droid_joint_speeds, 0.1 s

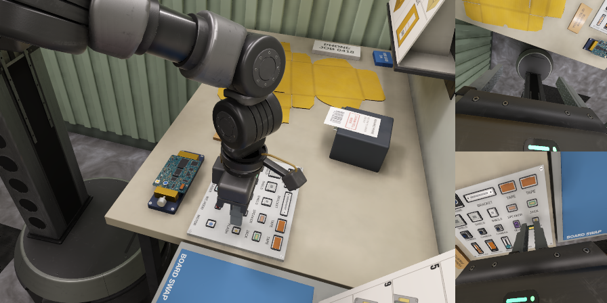R joints 98 30 -126 81 -60 12 -33, 587 -311 42, -1 0 -100, -8 -100 0, 13. L joints 127 23 -93 133 -74 33 -156, 362 137 309, 0 0 -100, 0 -100 0, 110. Torso joints 718. Base. Camera 637 -710 530, -14 75 -65, 98 21 4

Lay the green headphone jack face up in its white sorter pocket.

[-0.12, -0.19, -0.09, -0.66, 0.04, 0.28, -0.35, 0.93, 0.00, 0.01, 0.01, 0.03, 0.01, 0.00, 0.02, 0.00, 0.002, 0.000, 0.000, 0.00]
